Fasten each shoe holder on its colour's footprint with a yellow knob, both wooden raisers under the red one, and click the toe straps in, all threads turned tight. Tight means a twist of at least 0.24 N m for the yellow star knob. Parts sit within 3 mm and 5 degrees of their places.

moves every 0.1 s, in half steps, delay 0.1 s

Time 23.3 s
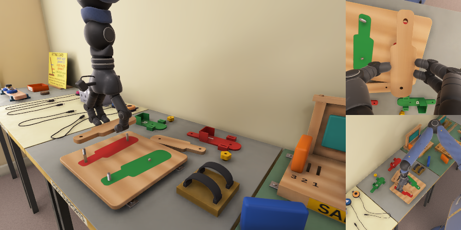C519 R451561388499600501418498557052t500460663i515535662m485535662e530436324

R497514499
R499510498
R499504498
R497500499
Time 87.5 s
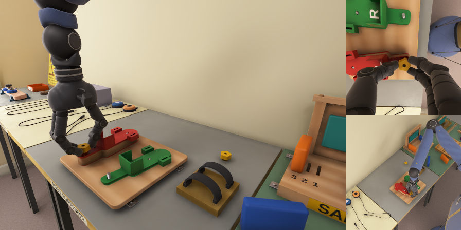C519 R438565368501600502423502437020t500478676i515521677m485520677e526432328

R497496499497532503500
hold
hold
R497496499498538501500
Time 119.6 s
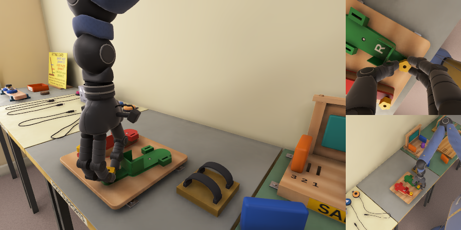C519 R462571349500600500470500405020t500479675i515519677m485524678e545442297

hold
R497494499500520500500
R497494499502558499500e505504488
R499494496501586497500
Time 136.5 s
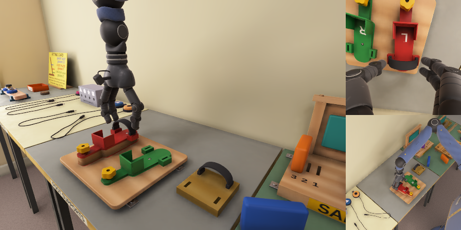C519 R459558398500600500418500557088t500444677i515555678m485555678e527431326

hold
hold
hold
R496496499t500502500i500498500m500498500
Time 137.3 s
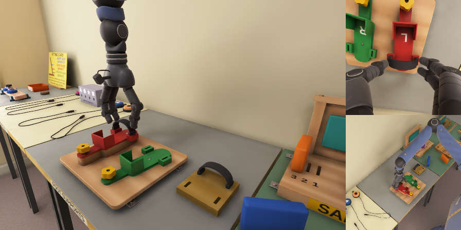C519 R458558398500600500418500557072t500452677i515547678m485547678e527430326

Rt500514497i500489498m500489498e498496501
Rt500504500i500497500m500497500
Rt500512498i500490499m500490499
Rt500497501i500502501m500502501
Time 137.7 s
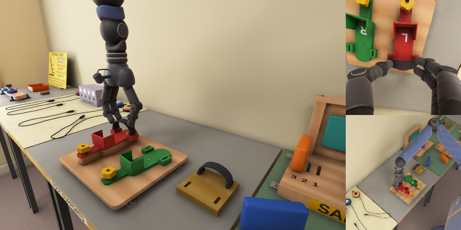C519 R459557398500600500418500557053t500462676i515538677m485538677e527429326

R497500499t500496501
R497504499
R497506499t500497500
R497512499
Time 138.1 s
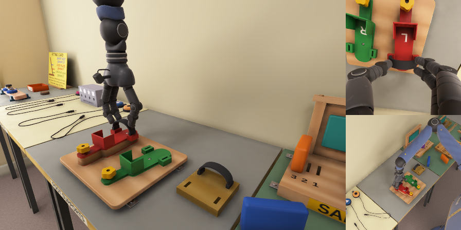C519 R459557398500600500418500557057t500459677i515539678m485539678e527429326

R497520499
R497526499
R499530498t500499501m500502500
R499534498i500501501m500500501
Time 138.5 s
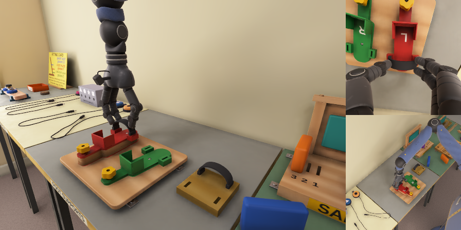C519 R458558398500600501418500557058t500458676i515538677m485538678e527430326

R499534498t500504500i500497500m500497500
R499534498m500496500
hold
Rt500505501i500497501
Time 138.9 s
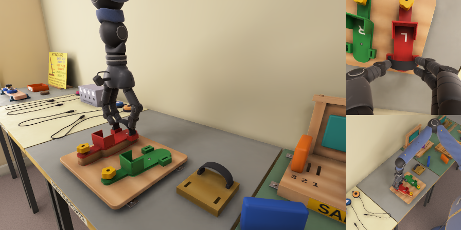C519 R458559398500600500418500557058t500457675i515538676m485538677e527431327

hold
Rt500504501i500498501m500498501
R499518496t500501500i500499500m500499500
R499504496t500499500i500501500m500501500
R499500498t500497500i500502500m500502500
R499496496t500496500i500504500m500504500
R497498497t500495500i500505500m500505500
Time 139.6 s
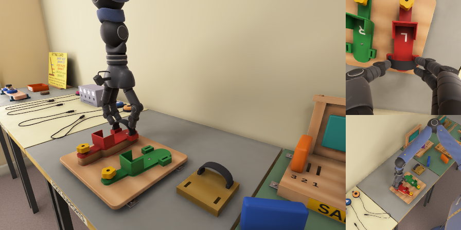C519 R458559398500600500418500557060t500457675i515539676m485539677e527431326

R497500497t500487501i500516501m500516501
R497504499t500490502i500516502
R497506499i500510501m500509501e497504505
R497510499i500502501e497504505
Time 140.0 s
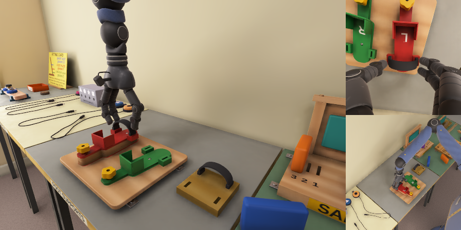C519 R459559398500600500418500557084t500445676i515552677m485552678e527431326

R497510499
R497510499
R497506499
hold
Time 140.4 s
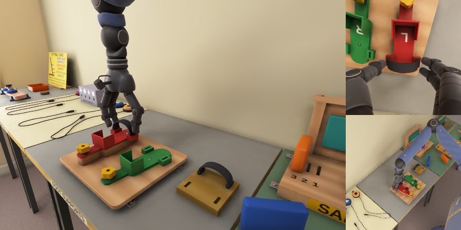C519 R459562398500600500418500557089t500444677i515555678m485555678e527432327

R497500499
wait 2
Rt500504500i500496500m500496500
Rt500505500i500495500m500495500
Rt500505500i500495500m500495500
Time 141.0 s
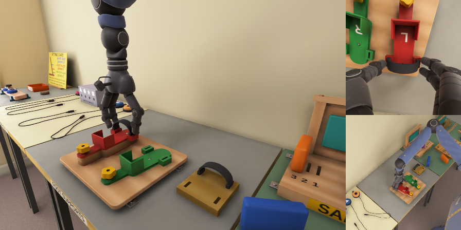C519 R459562398500600500418500557085t500446677i515553678m485553678e527432327

Rt500499500i500495500m500495500
Rt500499500i500500499m500495500
Rt500505500i500498500m500497500
Rt500507500i500497500
R497496499i500496500
R497494499m500496500
R497494499i500496500
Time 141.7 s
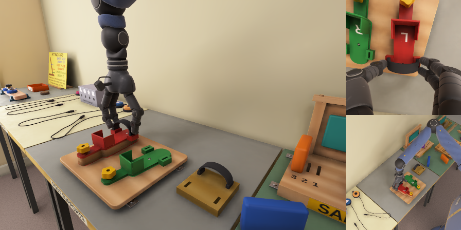C519 R459562398500600500418500557080t500448677i515550678m485550678e527432327

Rt500506500
Ri500496500
Rt500506499
Rm500496499
hold
Rt500504500i500497500m500497500
Rt500501500i500499500m500499500
Rt500499500i500501500m500501500
Rt500498500i500502500m500503500
Rt500497500i500504500m500504500
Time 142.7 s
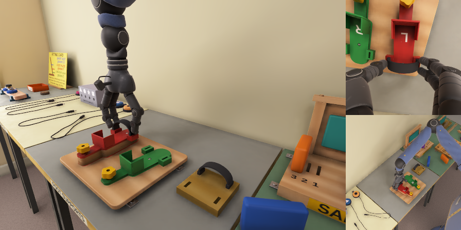C519 R459562398500600500418500557080t500447677i515550678m485549678e527432327

Rt500496500i500505500m500505500
Rm500504500
Ri500503500m500503500
R497496499
R497488499
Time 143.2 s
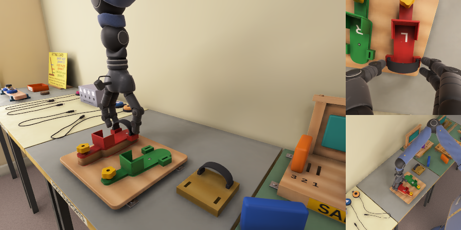C519 R459562398500600500418500557089t500443677i515555678m485555678e527432327

R499474498
R506456492
R518444484
R546450465500502500500e528476441
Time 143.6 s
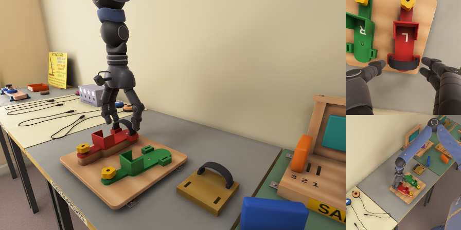C519 R459557398500600500418500557090t500443677i515556678m485555678e528430325

R573466446e543486416
R588482433500504500500e551502401
R591492430500504500500e550510397
R591496430497504499500
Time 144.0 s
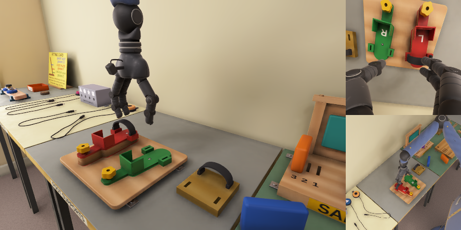C519 R476550386500600501419499559090t500443677i515556678m485555678e539427303

R590496432497504499500
R590498432499506498500e538520394
R590498431e533520391
R591496430499504498500e528520393
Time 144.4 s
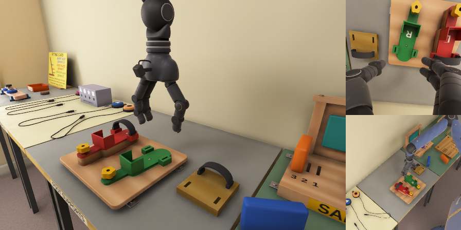C519 R493550374500600501421499561090t500443677i515556678m485555678e546429286

R591498430499504498500e524528394
R591504434499506498500e521532397
R585516436e515534412
R570532447497504499500e511536434
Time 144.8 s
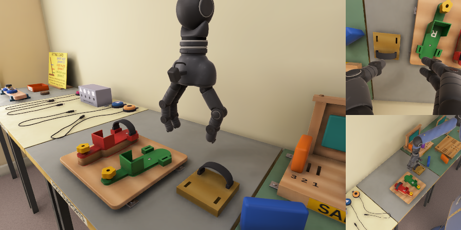C519 R516551358500600501423499564090t500443677i515556678m485555678e552436259

R551544461e509534453
R526548477e505528482
R510542491e503518497
R499528498e502514506
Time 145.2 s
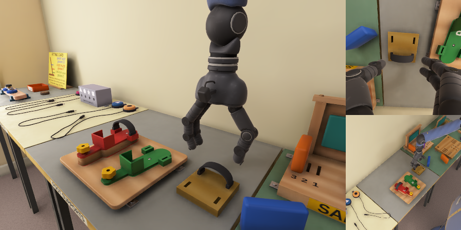C519 R525559352499600500424499565090t500443677i515556678m485555678e553441253

R496516499e502506499
R496506499502500499500
R497500499
hold
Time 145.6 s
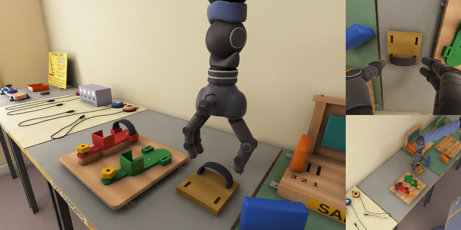C519 R526564352500600500424500565090t500443677i515556678m485555678e553442254

hold
R497502499
R497510499
R497524499500502500500
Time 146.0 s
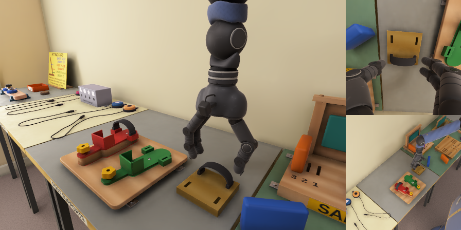C519 R526564352500600501424500565090t500443677i515556678m485555678e553442253

R496534501
R498534501
R497526499e502522506
R497516499e503524497
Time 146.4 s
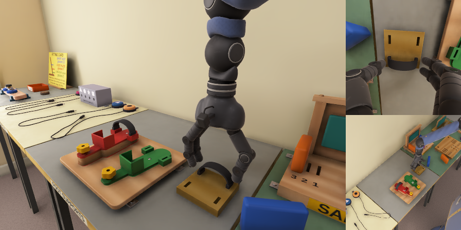C519 R526571352500600500424500565090t500443677i515556678m485555678e554445256

R497510497e503524495
R497504499
hold
hold
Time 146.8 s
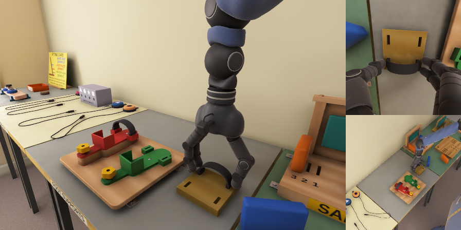C519 R526574351500600500424500565090t500443677i515556678m485555678e554448255

hold
Rt500505500i500495500m500495500
hold
Rt500505500m500495500
Rt500501500i500500499m500499500
